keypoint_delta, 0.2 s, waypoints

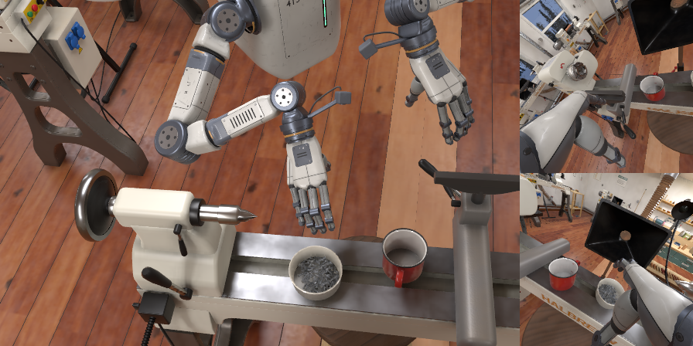R 9 935 622, 28 95 -15, -6 -14 -99, 96, tips 15 -36 106, 21 130 107, 4 131 108, -13 131 105, -30 123 85. L 212 835 721, 0 100 0, -53 0 85, 96, tips 15 12 123, 21 -106 124, 4 -106 125, -13 -107 122, -28 -104 102. Camera 2007, -11 79 60, 99 14 0

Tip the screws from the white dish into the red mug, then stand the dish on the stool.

R500534495550487466488485479t500499500i500500500m500500500r500500500l500502497 L500499500
